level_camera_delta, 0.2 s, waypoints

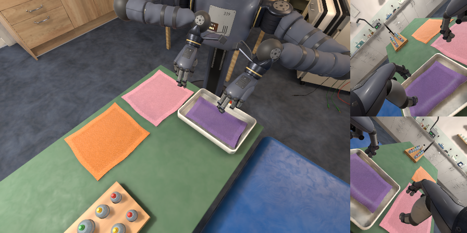R 49 538 549, -1 100 -1, -52 -2 -85, 57, tips 14 11 124, 24 82 125, 6 82 125, -10 40 66, -21 39 60. L 201 538 416, -2 100 -1, 75 2 66, 56, tips 14 -11 124, 24 -83 126, 6 -82 125, -10 -40 66, -22 -39 60. Base. Camera 679, 0 83 56, 100 0 0

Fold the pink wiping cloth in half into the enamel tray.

R463505517500500500501t500500500i500500500m500500500l500500500 L463505517500500500501t500499500i500501500m500500500r500499500l500500500 B500500500
